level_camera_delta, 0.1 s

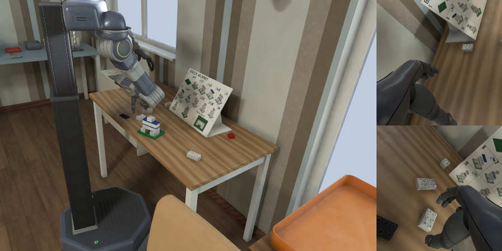R -252 699 1513, 0 100 0, 67 0 74, 69, tips 15 5 124, 24 88 125, 6 89 125, -10 40 66, -21 39 60. L -280 563 1899, 0 100 0, -98 0 19, 96, tips 15 12 123, 21 -106 124, 4 -106 125, -13 -107 122, -28 -104 102. Base. Camera 765, 3 46 89, 100 -6 0

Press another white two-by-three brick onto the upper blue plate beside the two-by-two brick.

R499508500500504500501t500500500i500500500m500500500r500500500l500500500 L501500499 B500500500
